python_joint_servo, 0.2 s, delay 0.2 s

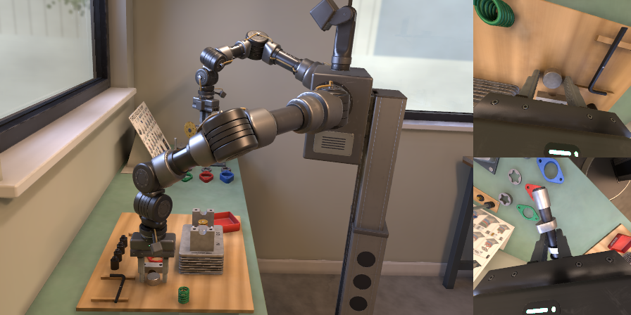R joints 114 21 -118 91 -71 22 -87, 571 -203 1126, 0 0 -100, -90 43 0, 18. L joints 87 61 -123 80 -55 4 37, 471 551 889, 0 0 -100, 96 28 0, 48. Torso joints 849. Base. Camera 80 1431 1533, 20 -93 -30, -97 -22 6
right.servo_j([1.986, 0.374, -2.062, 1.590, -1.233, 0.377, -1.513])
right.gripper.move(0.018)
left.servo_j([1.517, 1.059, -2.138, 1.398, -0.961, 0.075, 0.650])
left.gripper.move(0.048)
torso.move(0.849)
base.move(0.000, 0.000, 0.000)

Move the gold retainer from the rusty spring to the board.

right.servo_j([1.990, 0.378, -2.058, 1.596, -1.233, 0.377, -1.510])
right.gripper.move(0.008)
left.servo_j([1.548, 1.074, -2.132, 1.423, -0.994, 0.072, 0.653])
